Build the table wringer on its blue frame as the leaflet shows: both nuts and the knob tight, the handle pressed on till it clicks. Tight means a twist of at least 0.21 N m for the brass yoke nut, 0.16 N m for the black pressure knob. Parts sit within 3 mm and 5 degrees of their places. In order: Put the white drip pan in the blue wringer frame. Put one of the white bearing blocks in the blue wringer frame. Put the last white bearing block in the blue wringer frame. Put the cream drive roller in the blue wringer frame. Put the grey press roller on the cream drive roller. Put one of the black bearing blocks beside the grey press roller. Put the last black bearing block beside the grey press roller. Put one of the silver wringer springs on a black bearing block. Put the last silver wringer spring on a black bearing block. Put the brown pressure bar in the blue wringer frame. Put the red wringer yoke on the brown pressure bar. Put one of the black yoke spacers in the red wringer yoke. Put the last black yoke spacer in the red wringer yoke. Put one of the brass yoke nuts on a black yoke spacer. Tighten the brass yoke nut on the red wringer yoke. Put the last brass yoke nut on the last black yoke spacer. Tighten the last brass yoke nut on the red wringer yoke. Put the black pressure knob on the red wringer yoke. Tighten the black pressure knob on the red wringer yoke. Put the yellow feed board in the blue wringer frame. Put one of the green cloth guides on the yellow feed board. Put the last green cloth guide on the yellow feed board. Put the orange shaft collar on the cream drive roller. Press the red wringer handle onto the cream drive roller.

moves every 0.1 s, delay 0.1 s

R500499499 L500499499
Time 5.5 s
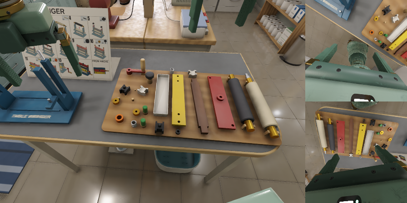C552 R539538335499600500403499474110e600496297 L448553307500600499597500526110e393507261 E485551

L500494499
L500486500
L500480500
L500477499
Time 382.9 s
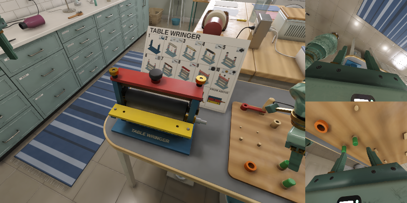C546 R607605292523593471578500562061e632529252 L400555340500600500507500600054e379516272 E507545

hold
R500504500500500500479
R500508501
R500512501
R500515501500501501500
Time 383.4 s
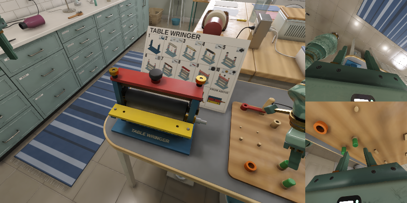C546 R607607293524593470578500562040e632531253 L400555340500600500507500600054e379517272 E507545

R500516500
R500515500
R500513500
R500510500
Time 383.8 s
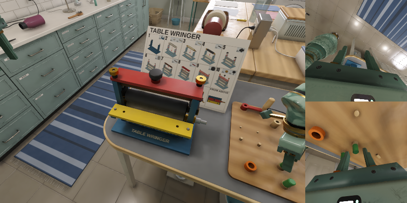C546 R607614293522593470579501561040e631534255 L400555340500600500507500600054e379516272 E507545

hold
R500501499
hold
hold
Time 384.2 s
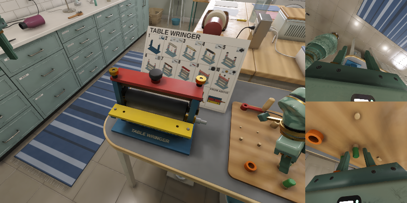C546 R607617293522593470579501562040e631535255 L400555340500600500507500600054e379517272 E507545

R500499500500500500460
hold
hold
R500500499
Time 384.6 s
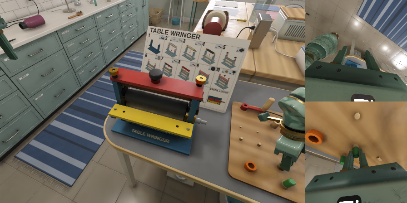C546 R607616293522593470579501562016e631535255 L400555340500600500507500600054e379516272 E507545

hold
hold
R500485500500497500500
R500469501500494500500
R495458501500488500500
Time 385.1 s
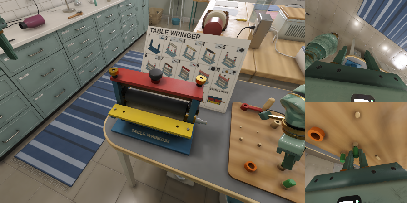C546 R607610293524593472576500565016e632532253 L400555340500600500507500600054e379516272 E507545

R488454502499482500500
R476458503499479500500
R463467504499479500500
R454479504500479500500
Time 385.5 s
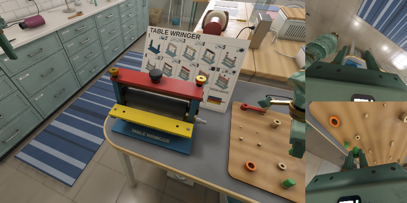C546 R596592295531593480553501585016e628521256 L400555340500600500507500600054e379516272 E507545

R449488504500479500500
R447493504500479501500
R447494504500479501500
R447494504500479501500
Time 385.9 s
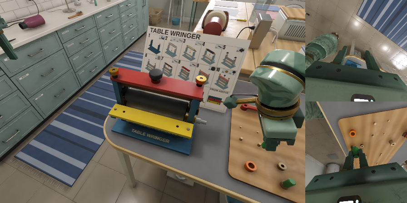C546 R574588296537593491523500597016e615516270 L400555340500600500507500600054e379516272 E507545

R446494504500479501500
R446494505500479501500
R446494505500478501500
R446495504500478501500
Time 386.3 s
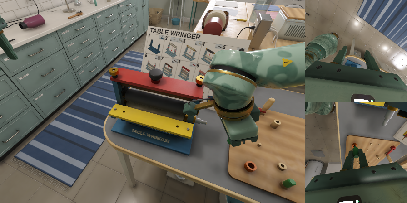C546 R550585299538592503490500600016e597513283 L400555340500600500507500600054e379516272 E507545

R445494504500479501500
R445494505500479501500
R445494505500479501500
R445494504500478502500
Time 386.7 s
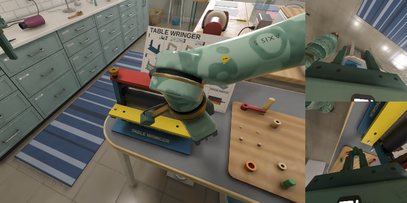C546 R526583301535592515459501591016e576510289 L400555340500600500507500600054e379516272 E507545

R445494504500478502500
R444494505501479501500
R444494504501479501500
R444493504500478501500e460502497
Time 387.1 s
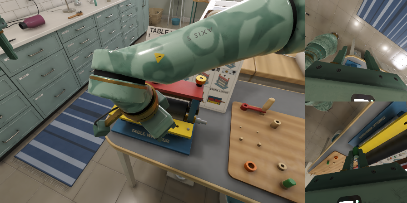C546 R502580302528593525432501573016e556508289 L400555340500600500507500600054e379516272 E507545

R445493505500478501500
R446494510501478501500
R450494517501478501500
R468496531500478502500
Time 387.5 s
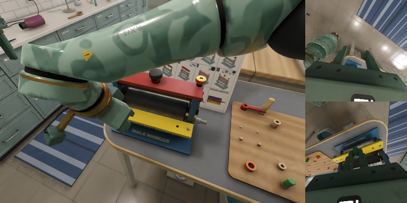C546 R479577307519593533412501547016e539509286 L400556340500600500507500600054e379517272 E507545

R489498545500479502500
R504503549501480501500
R510509544501481501500
R509515530501485501500
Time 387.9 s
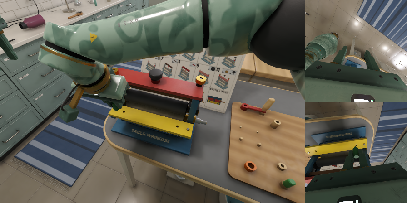C546 R477579326507593536402500517016e543514289 L400556340500600500507500600054e379517272 E507545

R505518516501490501500
R502512507500495500500
hold
hold
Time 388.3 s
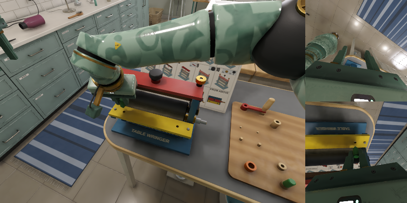C546 R479584331503593537400500508016e545517291 L400556340500600500507500600054e379517272 E507545

hold
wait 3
R500501500501500500500
R500502500
R500504500501500499500
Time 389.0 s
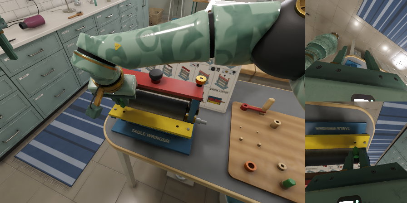C546 R479585331503593538400500508016e545518291 L400556340500600500507500600054e379517272 E507545

R500505500
R500505499
R500505499
R500505499
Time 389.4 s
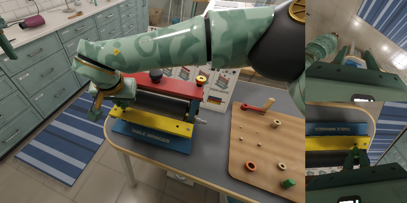C546 R479587331504592538400501508016e544519291 L400556340500600500507500600054e379517272 E507545

R500504499
R500504499e502507502
R501505500e500506502
R501505500e501504501
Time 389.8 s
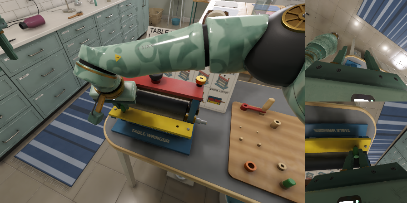C546 R479589331504592538400501508016e544521292 L400555340500600500507500600054e379517272 E507545

R500504499
R500505499
R500506499
R500505500
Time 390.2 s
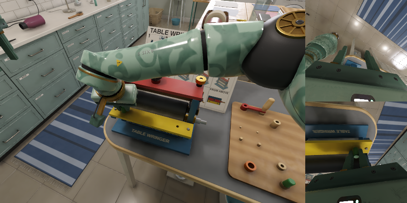C546 R479592331504592538400501508016e544523292 L400556340500600500507500600054e379517272 E507545

R500505499
R500506499
R500500500500500500500
R500500500499500500500
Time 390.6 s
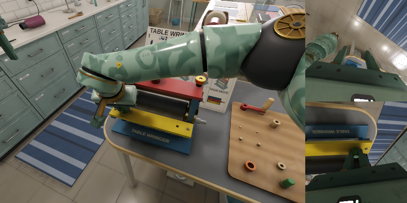C546 R479592331504592539400500508016e544523292 L400556340500600500507500600054e379517272 E507545

hold
hold
hold
hold
R501500499500500500524
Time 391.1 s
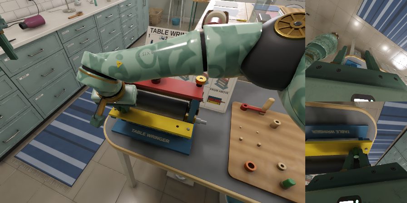C546 R479592331504592538400500508016e544523292 L400556340500600500507500600054e379517272 E507545

hold
hold
hold
R500498499
R500488497
